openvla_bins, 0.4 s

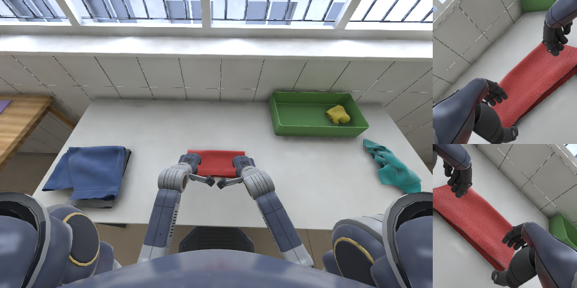R 90 123 687, -1 50 87, -13 -86 49, 57, tips 15 11 125, 21 82 125, 4 82 126, -12 83 121, -28 86 109. L -88 113 691, 0 50 87, -18 85 -49, 57, tips 15 -11 124, 21 -82 125, 4 -83 125, -13 -84 121, -28 -85 109. Base. Head 0 58. Camera 1485, 0 -53 -85

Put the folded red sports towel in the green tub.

125 130 145 136 126 126 150 128 128 128 128 128 128 128 128 128 128 128 128 128 128 128 131 128 146 138 135 137 152 128 128 128 128 128 128 128 128 128 128 128 128 128 128 128 128 128 128 128 128
